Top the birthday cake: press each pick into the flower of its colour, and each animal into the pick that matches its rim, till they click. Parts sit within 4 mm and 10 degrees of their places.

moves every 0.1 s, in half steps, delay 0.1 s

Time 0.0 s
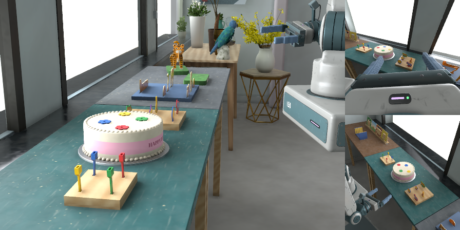C515 R579534627402507481480480596110e635449605

hold
R480502500
R450504502500502496460
R416508501498504494460
R394510497498504492462
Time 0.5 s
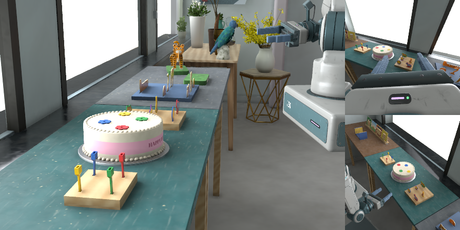C515 R572535627402509482481481596070e633448605

R386512493498504492500
R384514489498506492500
R386516483498506492500e452498504
R386516477498506490500e452498502
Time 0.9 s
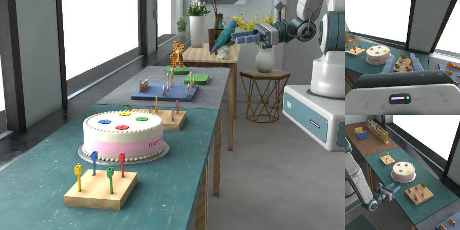C515 R546538625402514485483484597042e620448607

R388516471498508490500
R390516465498508490500
R392518459498506490500
R396518453498506488500
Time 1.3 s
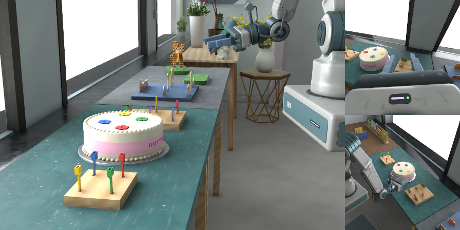C515 R523541618403521489486486598042e608448607

R397518445498508488500
R401520439498508488500e438504491
R407522433496508488500
R413522429496508488500
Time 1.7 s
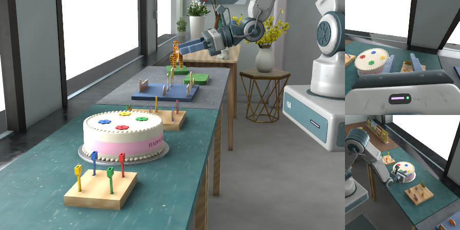C515 R505545607404528493489489599042e598448605

R417522419498508488500
R421522415498508488500
R437518425498506490500
R459514444498504492500
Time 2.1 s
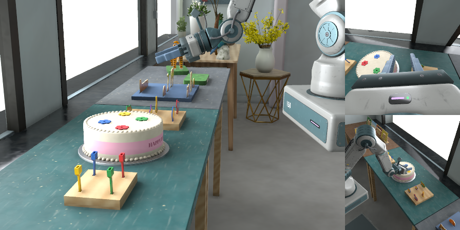C515 R487550589407536497494492599042e580450598

R474510458498504494500
R476510464498504496500
R474512462500502496500e458496446
R478512464500502496500e449486408
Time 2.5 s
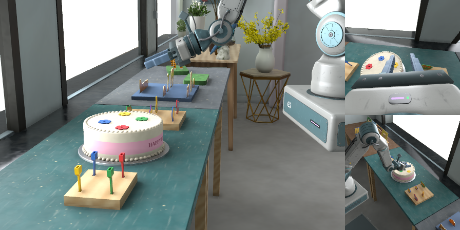C515 R481553581408540499496493600042e572450591

R482506464500502496500e451482386
R484504466498502496500e459488384
R484506468498502496500e463496384
R482506468500504496500e467502382
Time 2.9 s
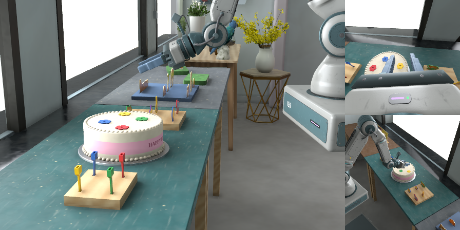C515 R478554575409542499497495600042e565448574

R484506466500504496500e471508384
R484508464500502496500e477514380
R484510462500502496500e481524372
R482508456500504496500e487530368
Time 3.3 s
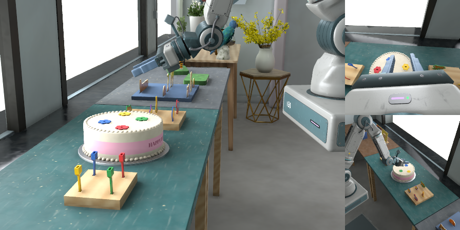C515 R475556568411545501498495600042e559449550

R482508454500504496500e493534374
R484508454500504496500e499536388
R479514444498504494500e507546378
R473518420498504490500e521560362
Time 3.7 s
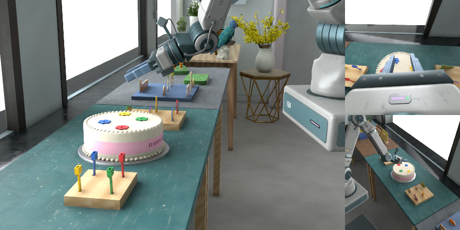C515 R471558557413548503501496600042e557458519

R471522398498506490500e535566360
R473524388498506490500e541560382
R477526388498508490500e541548408
R479526388498508488500e541542426
